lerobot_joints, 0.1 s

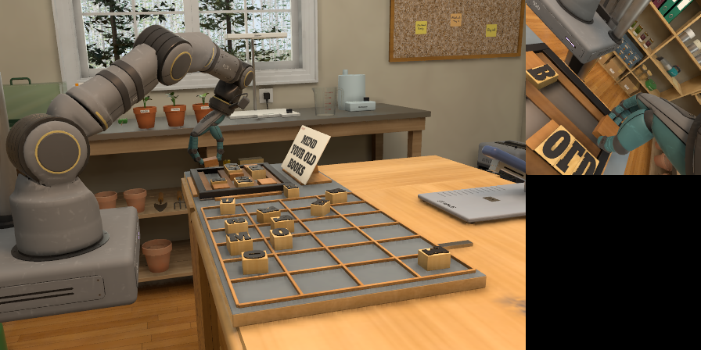R joints -26 52 37 59 -5 93 -125, 350 355 67, 13 -1 -99, -99 0 -13, 29, tips 13 19 104, 18 60 105, 3 61 105. Torso joints 533. Base. Camera 224 -803 297, 21 95 -23, 97 -23 -4
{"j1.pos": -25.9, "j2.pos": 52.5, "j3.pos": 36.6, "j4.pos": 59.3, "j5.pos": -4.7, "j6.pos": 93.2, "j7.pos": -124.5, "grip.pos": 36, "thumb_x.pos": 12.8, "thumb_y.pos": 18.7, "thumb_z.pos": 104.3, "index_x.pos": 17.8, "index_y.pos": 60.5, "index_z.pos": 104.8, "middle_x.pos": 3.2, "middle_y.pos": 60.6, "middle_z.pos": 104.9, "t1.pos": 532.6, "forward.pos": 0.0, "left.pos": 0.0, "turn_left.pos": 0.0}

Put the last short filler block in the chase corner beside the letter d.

{"j1.pos": -26.0, "j2.pos": 53.6, "j3.pos": 36.2, "j4.pos": 60.0, "j5.pos": -5.3, "j6.pos": 91.7, "j7.pos": -125.0, "grip.pos": 18, "thumb_x.pos": 14.1, "thumb_y.pos": 31.2, "thumb_z.pos": 101.4, "index_x.pos": 17.6, "index_y.pos": 52.2, "index_z.pos": 103.1, "middle_x.pos": 3.3, "middle_y.pos": 55.1, "middle_z.pos": 103.3, "t1.pos": 532.6, "forward.pos": 0.0, "left.pos": 0.0, "turn_left.pos": 0.0}
